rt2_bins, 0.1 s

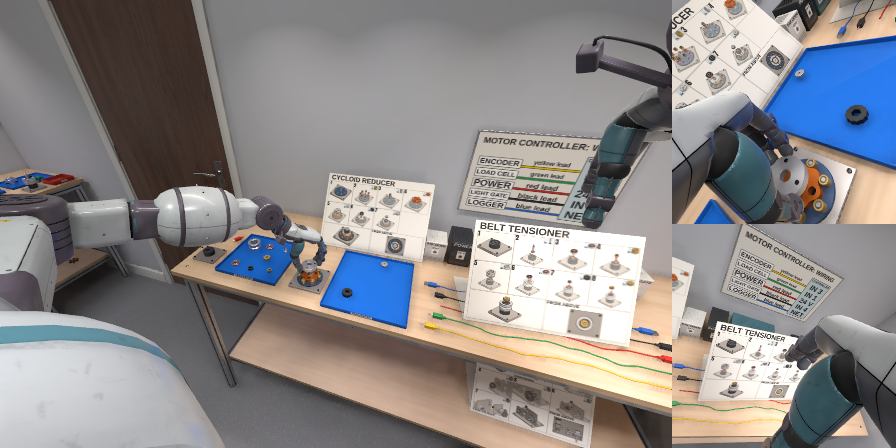R 694 0 482, 0 0 -100, 100 0 0, 119, tips 21 -13 152, 30 130 154, 6 130 155. L 615 586 79, 0 0 -100, -97 26 0, 46, tips 21 -24 153, 34 -90 155, 9 -90 154. Camera 156 59 663, 64 56 -53, 66 -75 0

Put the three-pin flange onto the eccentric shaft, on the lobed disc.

0 128 128 128 128 128 128 0 128 128 128 128 128 128 128 128 128 128 128 127 128 128 128 187 128 128 128 128 128 128 128 128 128
